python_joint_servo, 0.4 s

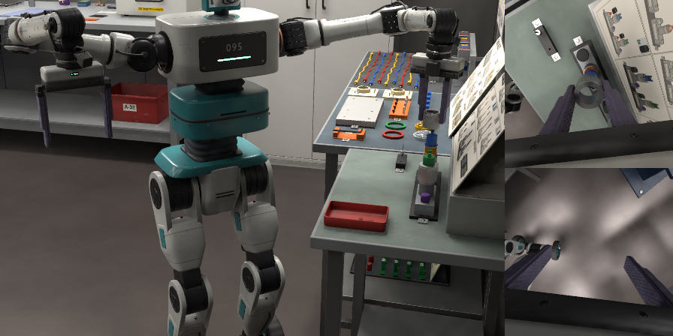R joints 11 105 5 103 108 -102 14, 342 -487 246, 0 0 -100, 0 -100 0, 128. L joints 112 64 -102 84 99 -99 139, 479 432 194, 0 -1 -100, 86 51 -1, 46. Torso joints 387. Base. Camera 1883 -815 771, -83 42 -37, 45 89 -1
right.servo_j([0.194, 1.828, 0.088, 1.800, 1.889, -1.784, 0.250])
right.gripper.move(0.128)
left.servo_j([1.956, 1.121, -1.787, 1.458, 1.731, -1.721, 2.435])
left.gripper.move(0.046)
torso.move(0.387)
base.move(0.000, 0.000, 0.000)

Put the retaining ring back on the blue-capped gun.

right.servo_j([0.193, 1.828, 0.088, 1.799, 1.889, -1.784, 0.250])
left.servo_j([1.952, 1.116, -1.788, 1.443, 1.722, -1.716, 2.442])
left.gripper.move(0.036)
